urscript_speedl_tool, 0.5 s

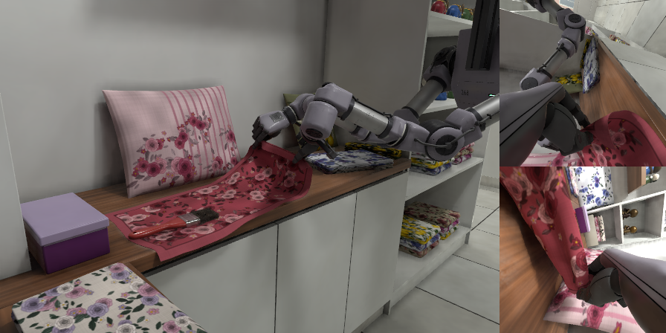R 24 266 1215, -58 75 31, -64 -18 -75, 0, tips 13 43 124, 21 56 125, 5 46 63, -12 43 56, -28 40 51. L 152 265 1039, -45 74 50, -58 18 -79, 1, tips 14 -27 123, 20 -40 122, 5 -45 63, -12 -43 55, -28 -40 51. Base. Camera 376, 0 27 96, 100 -1 0

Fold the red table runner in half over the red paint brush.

speedl(in_tool([0.000, 0.001, 0.000, 0.00, 0.00, 0.00]), a=5) # right
rq_move(255) # right
set_thumb([0.000, 0.000, 0.000]) # right
set_index([0.000, 0.000, 0.000]) # right
set_middle([0.000, 0.000, 0.000]) # right
set_ring([0.000, 0.000, 0.000]) # right
set_little([0.000, 0.000, 0.000]) # right
speedl(in_tool([-0.001, -0.001, 0.001, 0.00, 0.00, 0.00]), a=5) # left
rq_move(255) # left
set_thumb([0.000, 0.000, 0.000]) # left
set_index([0.000, 0.000, 0.000]) # left
set_middle([0.000, 0.000, 0.000]) # left
set_ring([0.000, 0.000, 0.000]) # left
set_little([0.000, 0.000, 0.000]) # left
set_base([0.037, 0.031, 0.000])
